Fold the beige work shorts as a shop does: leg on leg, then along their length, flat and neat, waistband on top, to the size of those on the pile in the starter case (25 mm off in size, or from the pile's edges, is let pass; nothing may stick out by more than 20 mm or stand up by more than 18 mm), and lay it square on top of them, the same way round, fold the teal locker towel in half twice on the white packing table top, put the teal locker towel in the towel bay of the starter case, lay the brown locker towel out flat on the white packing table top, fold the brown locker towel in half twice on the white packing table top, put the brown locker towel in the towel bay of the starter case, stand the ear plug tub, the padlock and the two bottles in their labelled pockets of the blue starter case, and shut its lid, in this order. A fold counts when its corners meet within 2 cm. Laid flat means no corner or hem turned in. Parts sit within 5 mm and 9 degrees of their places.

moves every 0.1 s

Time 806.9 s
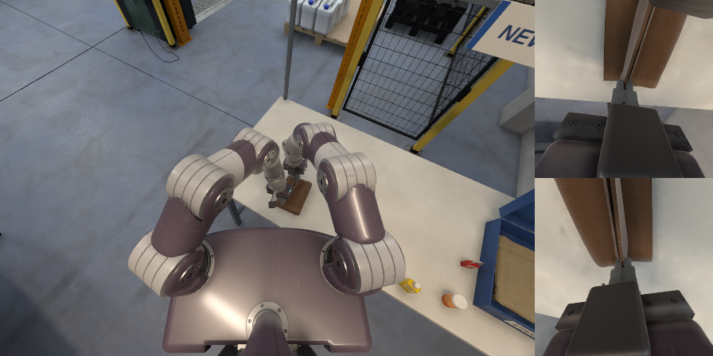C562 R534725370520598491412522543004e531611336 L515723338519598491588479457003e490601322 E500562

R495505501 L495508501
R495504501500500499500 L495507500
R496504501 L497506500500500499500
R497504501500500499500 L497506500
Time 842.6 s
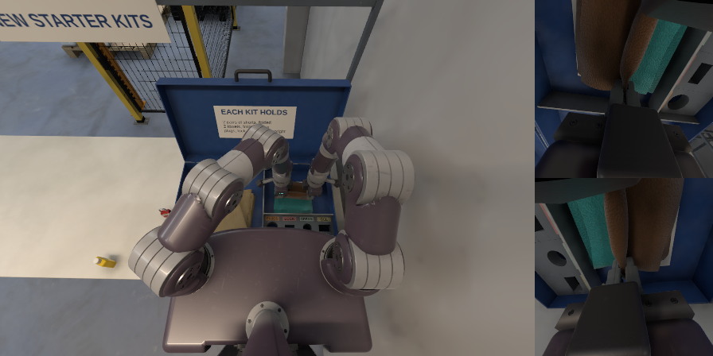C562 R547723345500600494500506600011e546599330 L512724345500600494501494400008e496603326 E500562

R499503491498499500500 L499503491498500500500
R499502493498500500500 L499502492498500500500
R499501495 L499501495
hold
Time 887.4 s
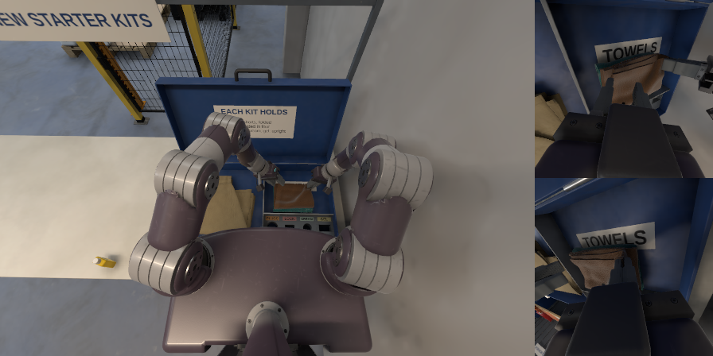C562 R547720357461592502592539494004e562605324 L512714355553585494583447481036e473600333 E500562

L499504502497490496500
L500503503497492496500
L500503502497493497500
L500502501498494498497
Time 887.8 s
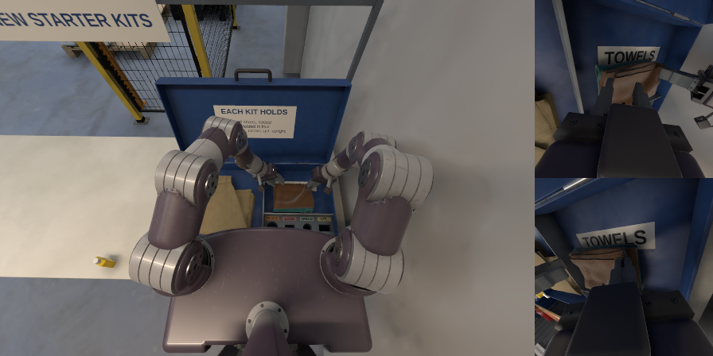C562 R547720357461592502592539494004e562605324 L512716357557582497582442495036e471603334 E500562

L500501500499496498500
hold
L499499499
hold
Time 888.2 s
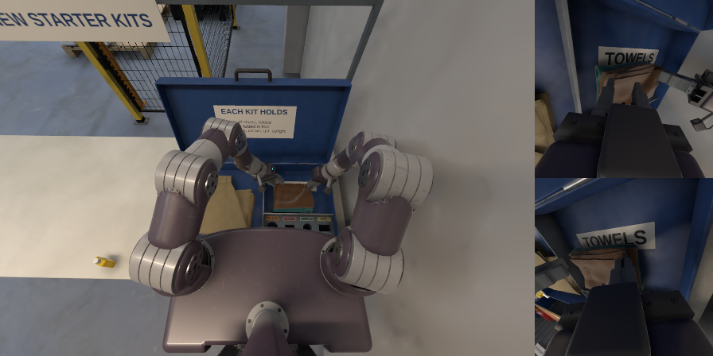C562 R547720357461592502592539494004e562605324 L512716357559581498581441498033e471604334 E500562

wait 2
L500501499
L500504500
L500506500
L499507500500500500497
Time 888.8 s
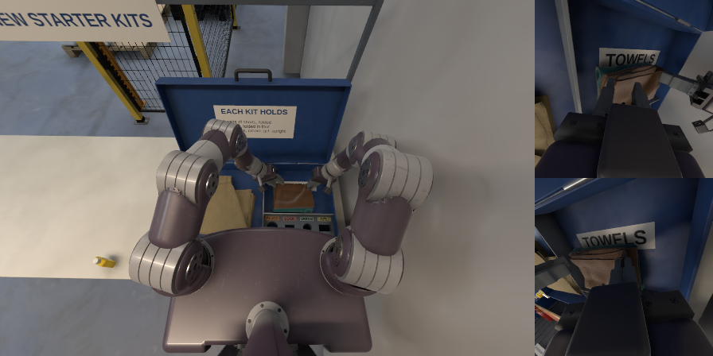C562 R547720357461592502592539494004e562605324 L512718357559581498581441498033e471606334 E500562

L500507501
L500507501
L500506501
L499505500
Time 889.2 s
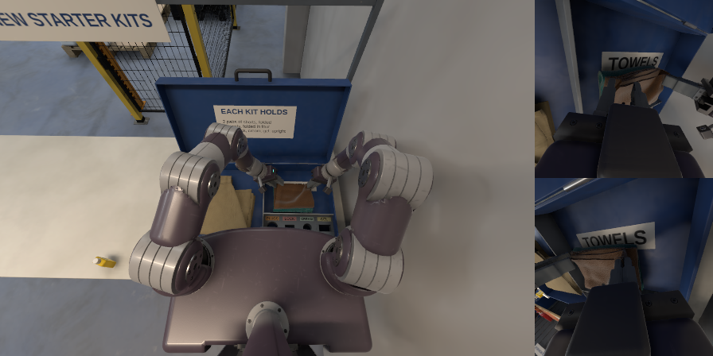C562 R547720357461592502592539494004e562605324 L512721358559581498581441498030e471610334 E500562

hold
hold
hold
hold
L501499499
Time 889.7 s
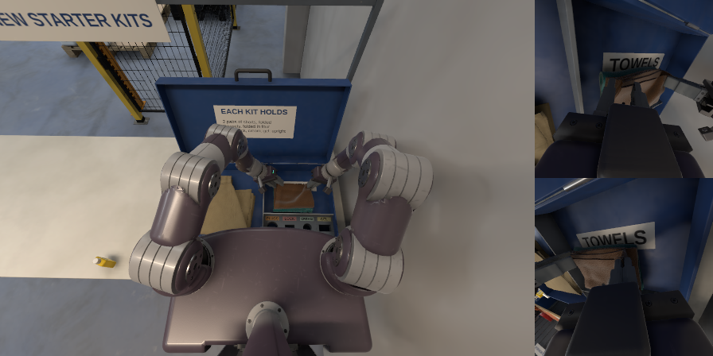C562 R547720357461592502592539494004e562605324 L512722358559581498581441498030e471610334 E500562

L503499499
L504500499
L504500499
L504499499
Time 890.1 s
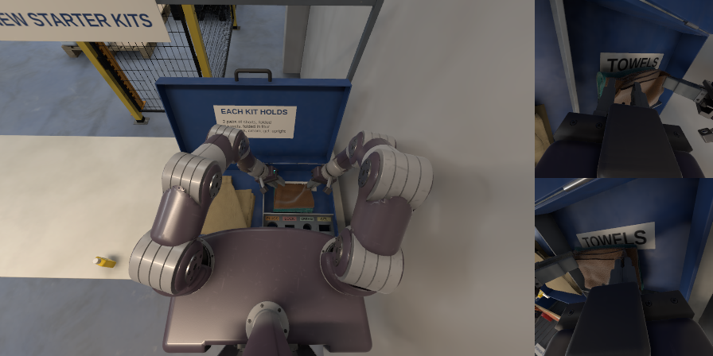C562 R547720357461592502592539494004e562605324 L514722358559581498581441498030e472611334 E500562

L503499499
L502499499
hold
hold
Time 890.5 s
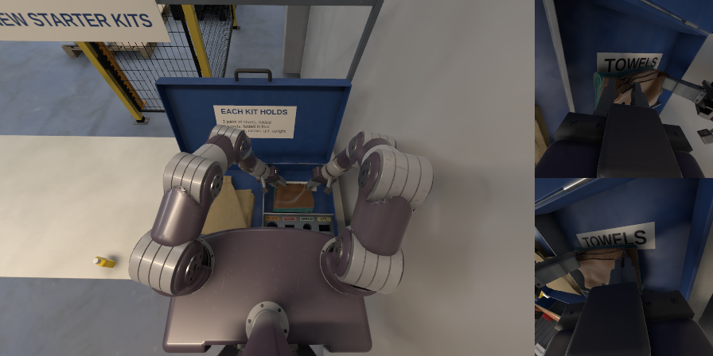C562 R547720357461592502592539494004e562605324 L515722358559581498581441498030e473611334 E500562

hold
L500499499500500500494
L500500499500500500490
hold
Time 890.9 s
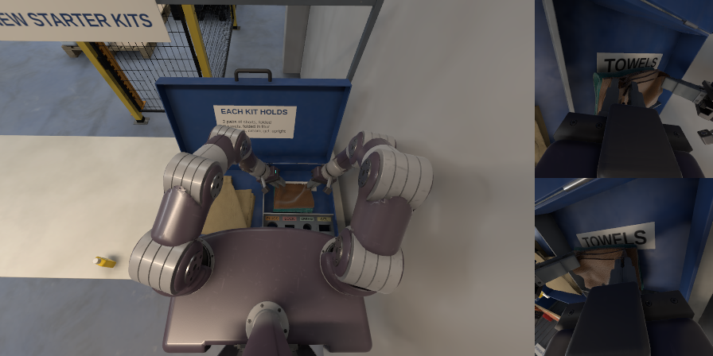C562 R547720357461592502592539494004e562605324 L515722358559581498581441498020e473611334 E500562

L500500499501500500494
L499500499
L498500499500500500494
hold
